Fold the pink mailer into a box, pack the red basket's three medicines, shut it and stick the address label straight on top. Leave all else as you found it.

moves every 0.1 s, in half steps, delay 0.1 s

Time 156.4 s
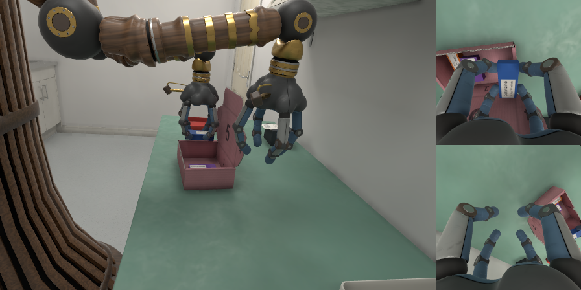C521 R535552399495599510480489597064t500458679i541500679m500541679r458500679e434495381 L491570468500600501420499560063t500541678i540498678m502459678r461501678e391505504

L514500469498490499500
hold
hold
hold
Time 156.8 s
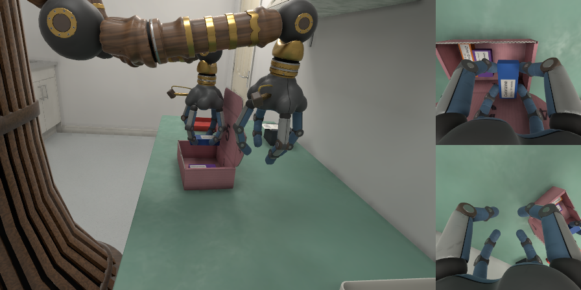C521 R535552399495599510480489597064t500458679i541500679m500541679r458500679e434495381 L494571462500600501416499554063t500541678i540498678m502459678r461501678e398504501

hold
hold
L500500504
hold
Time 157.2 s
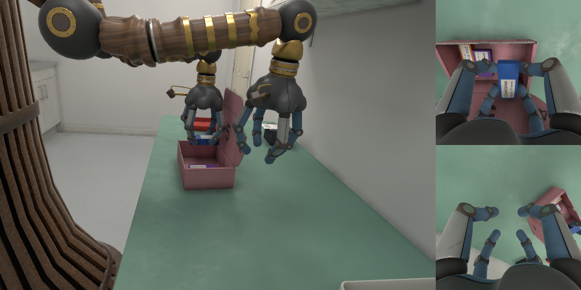C521 R535552399495599510480489597064t500458679i541500679m500541679r458500679e434495381 L494571462500600500416500554063t500541678i540498678m502459678r461501678e397504501

hold
hold
L495530496512498503500
L495562491522498504500
L497572492520498504500
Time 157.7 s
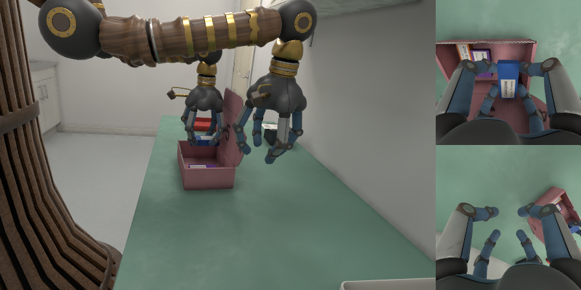C521 R534552399495599510480489597064t500458679i541500679m500541679r458500679e434495381 L494574462499600504416497553063t500541678i540498678m501459678r461501678e399503501

L499566497514498501500
L498550499
L497532501
L495514502
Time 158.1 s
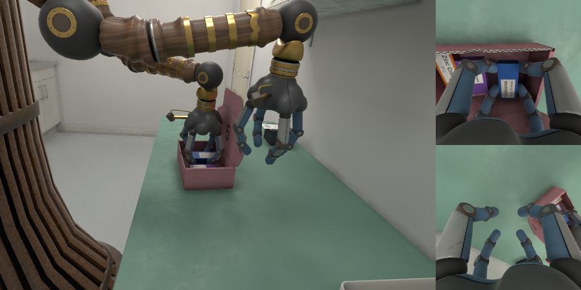C521 R535552399495599510480489597064t500458679i541500679m500541679r458500679e434495381 L494588461496599516415489552063t500541678i540498678m501459678r461501678e404501497

L495506502
hold
L497504501503500499500
L498500499t501494498i491504497m496506498r508496498
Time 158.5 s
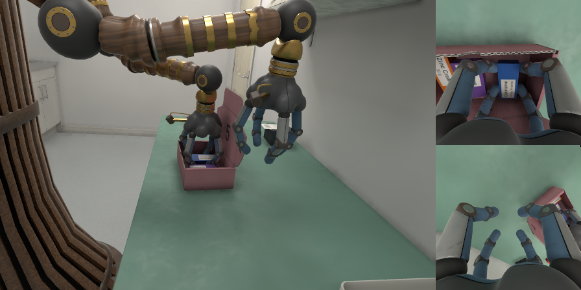C521 R534552399495599510480489597064t500458679i541500679m500541679r458500679e434495381 L494590461496599514415490552063t500541678i540499678m501459678r461501678e404501497

L498496499t500497499i496503499m497503499r503497499
L497492501t500501500i500501500m500499500r499500500
L497484503i501501500m500499500
L499472504t500502500i502501500m500498500r498499500
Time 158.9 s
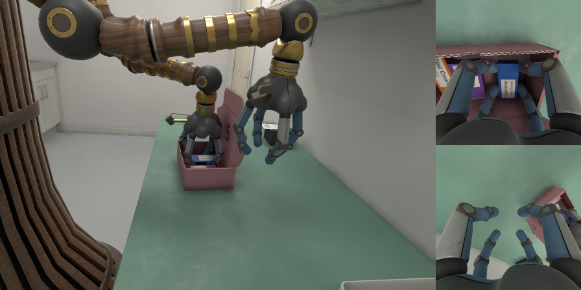C521 R535552399495599510480489597064t500458679i541500679m500541679r458500679e434495381 L494590461497599515415489552064t500542678i541498679m502458678r460502678e404501497

L499456504496500500500t500502500i502501500m499498500r497499500
L497442503488500497500t500505500i505501500m499495500r494499500
L496436505483500493500t500506500i506502499m498494500r493498500
L494436504480500492500t500504500i505502499m499496500
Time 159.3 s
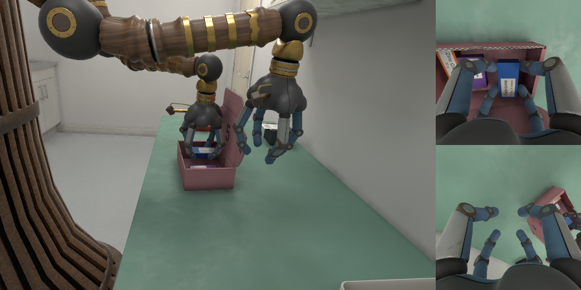C521 R535552399495599510480489597064t500458679i541500679m500541679r458500679e434495381 L494581461498599511415492552070t500545679i544498679m502455678r457502678e401502499

L478450485485500488500i502501500
L460468460498500484500
L446482440505500483500m499500501
L443490432504500484500
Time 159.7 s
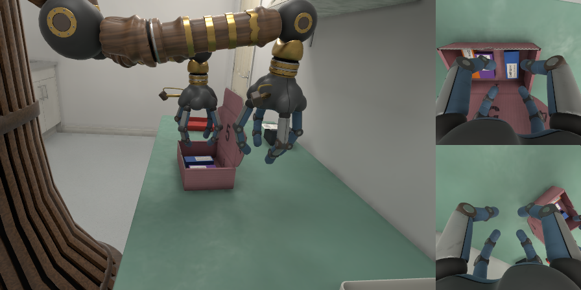C521 R535552399495599510480489597064t500458679i541500679m500541679r458500679e434495381 L490570457507600502415505553078t500549679i549500678m501452678r451500678e391505501

L461496452502502490500
L484498485
L497498501
hold
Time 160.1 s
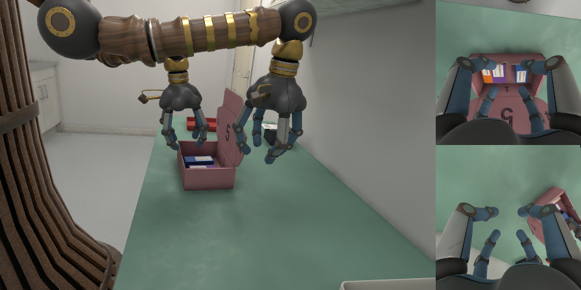C521 R534552398495599510480489597064t500458679i541500679m500541679r458500679e434495381 L482568447516599504416511553078t500549679i548500679m500451679r451500678e384506501

Lt500499500i499500500m500503499
L493498497t500493500i493500500m500508499r506500500
L487498490501500498500t500489500i489500500m500513499r511500500
L485500490t500489500i488500500m500511500
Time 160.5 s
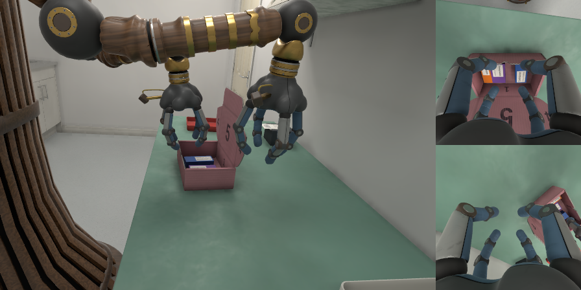C521 R535552399495599510480489597064t500458679i541500679m500541679r458500679e434495381 L482568447515599504416511553074t500547679i547500679m500454679r452500678e384507501

L486500492499498497500t500489500i488500500m500511500r511500500
L490500494499498497500t500489500i488500500m500511500r511500500
L491500494501500498500t500490500i490500500m500510500r511500500
L493498495t500495500i495500500m500505500r505500500
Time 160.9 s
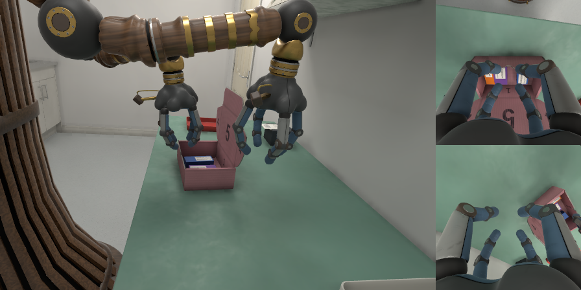C521 R535552399495599510480489597064t500458679i541500679m500541679r458500679e434495381 L479569444517599504416512553046t500533679i533500679m500467679r465500679e382507501

L493498495501500498500t500497500i496500500m500504500r505500500
L493498495t500498499i497500499m500503499r502500499
L493500495501500498500t500494497i490500495m500510496r509500496
Lt500501500i499500500m500501500r501500500
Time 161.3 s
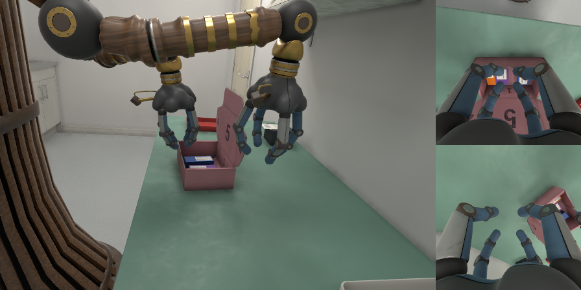C521 R535552399495599510480489597064t500458679i541500679m500541679r458500679e434495381 L478569443518598504416513553033t500527679i526500679m500474679r472500679e381507501

L496500499499500497500t500496499i494500498m500506498r506500498
Lt500493497i490500495m500510495r510500495
L498500499501500498500t500490495i485500492m500514492r514500492
L500508500t500504502i507500503m500493503r495500503
